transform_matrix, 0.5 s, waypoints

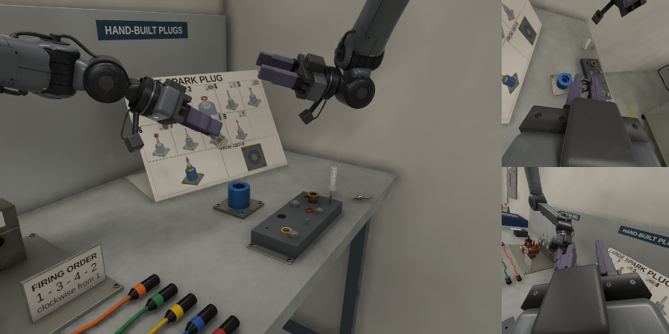R 440 -276 313, 0 97 25, 89 -12 44, 39. L 396 -162 201, 18 -85 -49, -90 -34 28, 17. Base. Camera -300 -93 387, 91 -19 -36, -20 -98 1
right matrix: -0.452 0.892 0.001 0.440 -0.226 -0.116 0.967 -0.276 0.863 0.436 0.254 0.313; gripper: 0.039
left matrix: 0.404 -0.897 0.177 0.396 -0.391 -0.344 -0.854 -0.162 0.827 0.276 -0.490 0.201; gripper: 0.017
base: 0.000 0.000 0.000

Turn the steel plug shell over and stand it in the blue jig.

right matrix: -0.459 0.889 0.006 0.441 -0.223 -0.121 0.967 -0.264 0.860 0.442 0.254 0.305
left matrix: 0.381 -0.911 0.158 0.425 -0.069 -0.199 -0.978 -0.169 0.922 0.361 -0.138 0.271; gripper: 0.009
